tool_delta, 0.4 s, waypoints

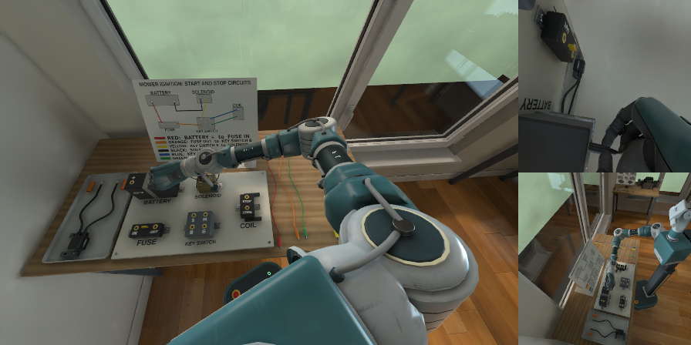R -354 517 312, -77 47 44, -57 -19 -80, 0, tips 15 36 106, 18 56 108, 7 45 63, -10 43 56, -22 42 51. Base. Head -29 57. Camera 645, 0 84 54, 100 0 0

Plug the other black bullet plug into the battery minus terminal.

R505501487500500500505t500495500i499506500m500500501r499499501l501499501 B500500500 E501500
